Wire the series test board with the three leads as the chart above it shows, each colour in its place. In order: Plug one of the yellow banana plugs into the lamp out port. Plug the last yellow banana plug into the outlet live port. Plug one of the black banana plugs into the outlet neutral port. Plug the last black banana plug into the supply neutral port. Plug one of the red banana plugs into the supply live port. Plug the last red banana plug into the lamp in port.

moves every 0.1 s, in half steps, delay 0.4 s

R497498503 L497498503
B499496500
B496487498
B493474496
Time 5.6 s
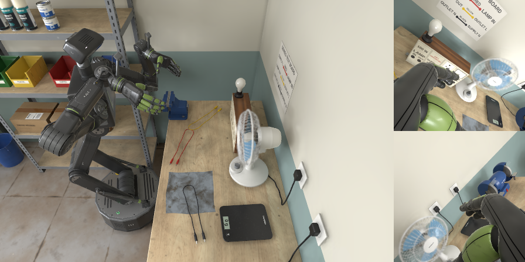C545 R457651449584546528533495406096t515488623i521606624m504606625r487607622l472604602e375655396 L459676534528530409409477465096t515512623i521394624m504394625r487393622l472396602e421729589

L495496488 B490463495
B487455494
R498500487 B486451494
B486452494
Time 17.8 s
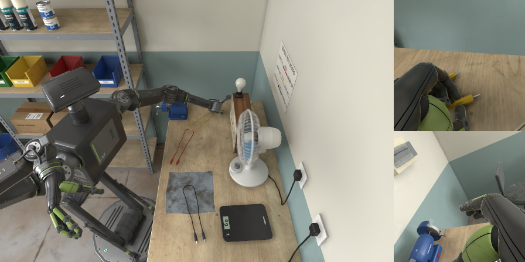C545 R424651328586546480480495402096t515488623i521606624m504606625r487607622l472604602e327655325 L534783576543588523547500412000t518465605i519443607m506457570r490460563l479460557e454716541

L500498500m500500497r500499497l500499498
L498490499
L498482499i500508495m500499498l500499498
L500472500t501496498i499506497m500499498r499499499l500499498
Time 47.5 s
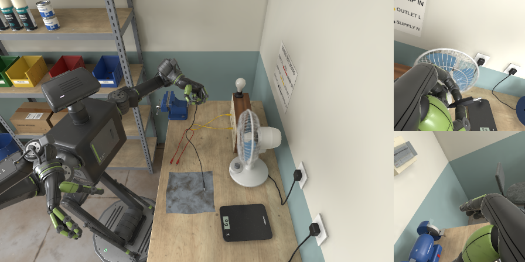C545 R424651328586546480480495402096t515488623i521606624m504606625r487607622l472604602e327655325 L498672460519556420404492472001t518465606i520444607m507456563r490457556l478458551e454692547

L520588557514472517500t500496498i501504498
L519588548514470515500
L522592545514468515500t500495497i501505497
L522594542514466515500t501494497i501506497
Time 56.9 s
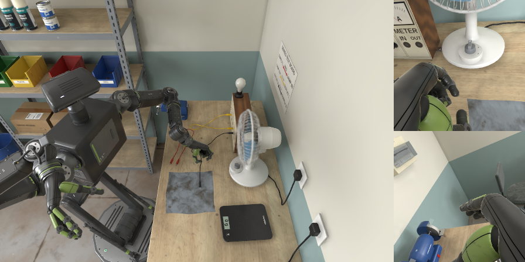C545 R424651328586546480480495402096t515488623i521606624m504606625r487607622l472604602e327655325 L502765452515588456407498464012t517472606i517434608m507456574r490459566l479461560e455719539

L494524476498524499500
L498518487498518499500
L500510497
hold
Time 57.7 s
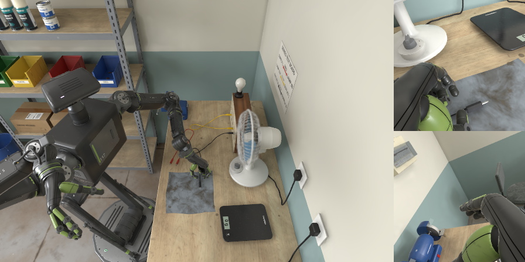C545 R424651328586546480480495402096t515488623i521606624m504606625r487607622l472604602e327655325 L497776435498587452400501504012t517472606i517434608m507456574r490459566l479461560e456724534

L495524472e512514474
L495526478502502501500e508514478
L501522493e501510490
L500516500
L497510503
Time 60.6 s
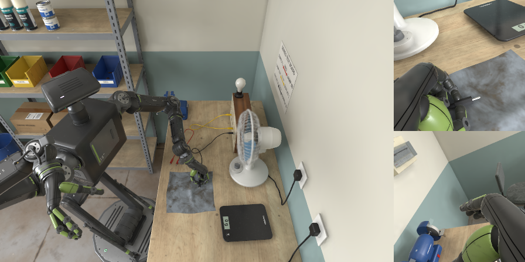C545 R424651328586546480480495402096t515488623i521606624m504606625r487607622l472604602e327655325 L496782431497588452400500506000t518465606i519444608m507456566r490459558l479460553e457727530

L499474510
L499490504
hold
hold
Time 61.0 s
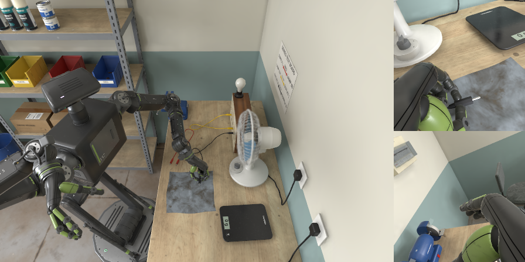C545 R424651328586546480480495402096t515488623i521606624m504606625r487607622l472604602e327655325 L496775433497588452400500506001t518465606i519444608m507455563r490458556l478459552e457725532

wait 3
L500500500
hold
hold
L499498502
L499496504
L501490517500494500500
L502482531500486503500
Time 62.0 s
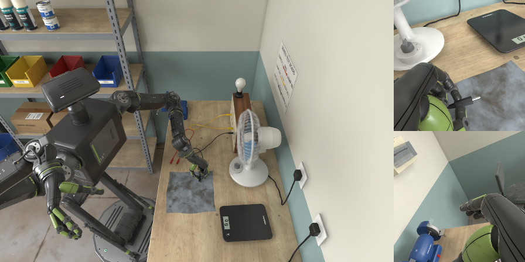C545 R424651328586546480480495402096t515488623i521606624m504606625r487607622l472604602e327655325 L496773434497588452400500506001t518465606i519444608m507455563r490458556l478458551e457723533

L503478552500476503500
L504474569500470503500e482472540
L505472580500466503500
L506474585500464503500
L506476585499464504500
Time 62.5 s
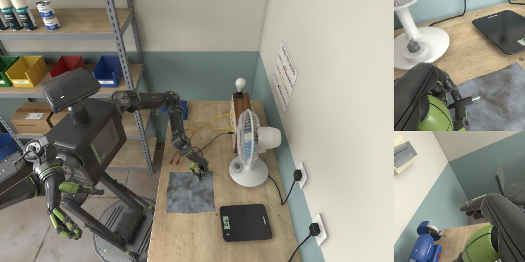C545 R424651328586546480480495402096t515488623i521606624m504606625r487607622l472604602e327655325 L497772437499588452400499501001t518465606i519444608m507455563r490458556l478458551e457722535

L509476584499464504500
L511480586499462504500
L512484584497464503500
L516484585497464503500
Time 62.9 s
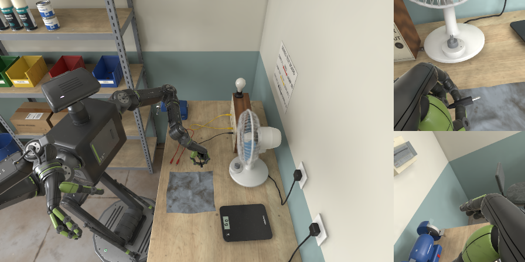C545 R424651328586546480480495402096t515488623i521606624m504606625r487607622l472604602e327655325 L498766453509588453403497476001t518465606i519444608m507455563r490458556l478458551e452716544

L518488584497462503500
L523492583497462503500
L526496583499464504500
L525502582498464506500
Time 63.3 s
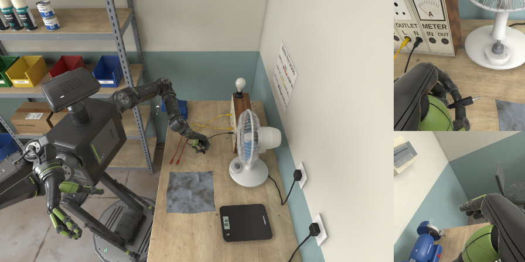C545 R424651328586546480480495402096t515488623i521606624m504606625r487607622l472604602e327655325 L501762472519588456413494451001t518465606i519444608m507455563r490458556l478458551e445709552

L525508582496462505500
L527512582497462503500
L530514579499464504500
L533516576498464506500
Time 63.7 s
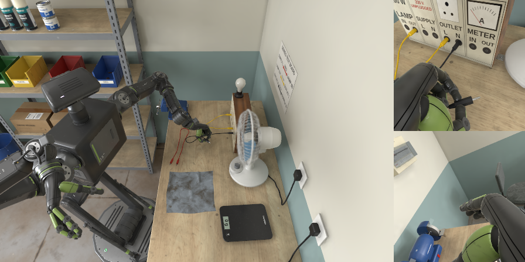C545 R424651328586546480480495402096t515488623i521606624m504606625r487607622l472604602e327655325 L508760492529588462433490426001t518465606i519444608m507455563r490458556l478458551e439702558

L537520574496462505500e510500495
L544520569496462502500
L550516561496464502500
L549514550497466503500
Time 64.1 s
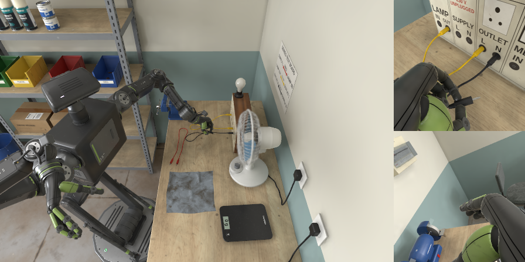C545 R424651328586546480480495402096t515488623i521606624m504606625r487607622l472604602e327655325 L513763508536588468453487413001t518465606i519444608m507455563r490458556l478458551e438701559

L546508539499468502500
L533504526499476502500
L524500515498484499500
L512498508498492499500
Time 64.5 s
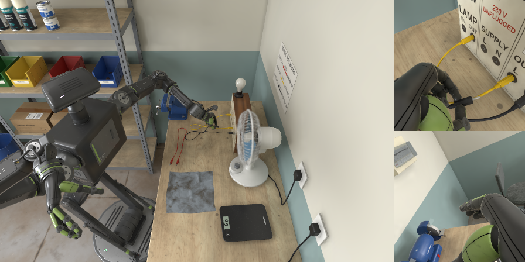C545 R424651328586546480480495402096t515488623i521606624m504606625r487607622l472604602e327655325 L525768525542588477483482403001t518465606i519444608m507455563r490458556l478458551e442704555

L502498501500496500500
hold
hold
hold
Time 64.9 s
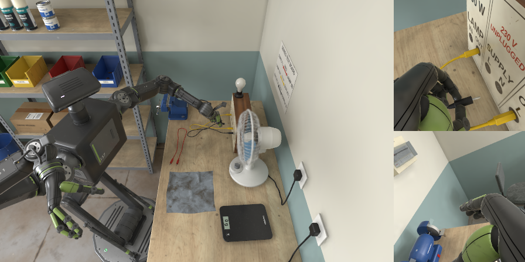C545 R424651328586546480480495402096t515488623i521606624m504606625r487607622l472604602e327655325 L532769530544588482498481402001t518465606i519444608m507455563r490458556l478458551e446707552

hold
hold
hold
hold
L507498498
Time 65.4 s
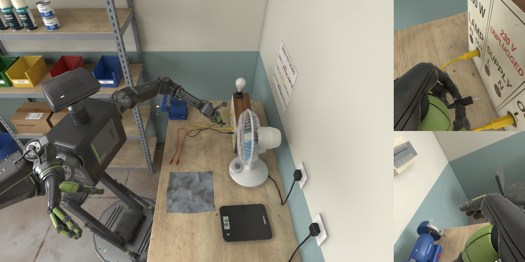C545 R424651328586546480480495402096t515488623i521606624m504606625r487607622l472604602e327655325 L532769530544588483500481402001t518465606i519444608m507455563r490458556l478458551e447708551

L517498499
L523496498500500497500
L523496498
L518498500
L514498499
L508496499
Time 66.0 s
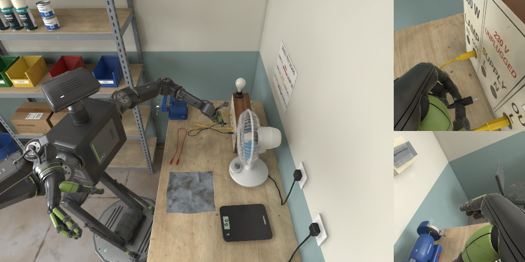C545 R424651328586546480480495402096t515488623i521606624m504606625r487607622l472604602e327655325 L534769530544588483500481402001t518465606i519444608m507455563r490458556l478458551e448708550

L506496500
L504498498
L504498498
L506498500
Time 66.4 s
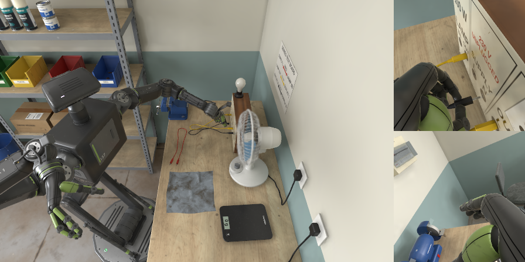C545 R424651328586546480480495402096t515488623i521606624m504606625r487607622l472604602e327655325 L539769530545588483499481402001t518465606i519444608m507455563r490458556l478458551e450710548

L506496500
hold
hold
L501498498
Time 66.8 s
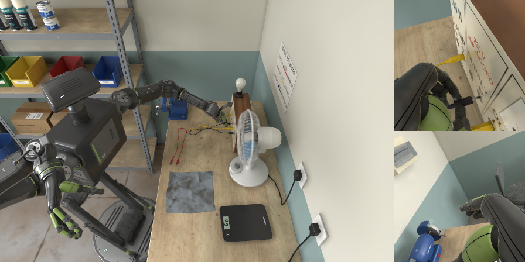C545 R424651328586546480480495402096t515488623i521606624m504606625r487607622l472604602e327655325 L540769530545588483499481402001t518465606i519444608m507455563r490458556l478458551e451710547

hold
Lt501488494i502512493
L501498498t502481489i504518488m500500501r499500501l501500501
L503498497t503476485i504523483
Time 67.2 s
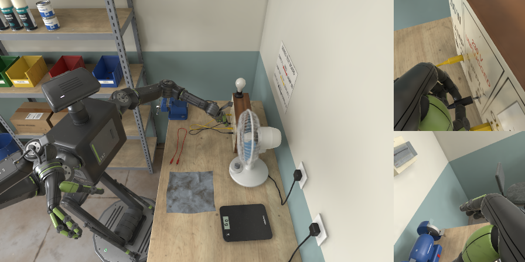C545 R424651328586546480480495402096t515488623i521606624m504606625r487607622l472604602e327655325 L540769530545587483499481402001t518465606i519444608m507455563r490458556l478458551e451710546

L505496494t503477484i502523481m499500500r500499500
L505496497t504477484i505524481m500500499r500499499l500500499
L505496497
L508498497
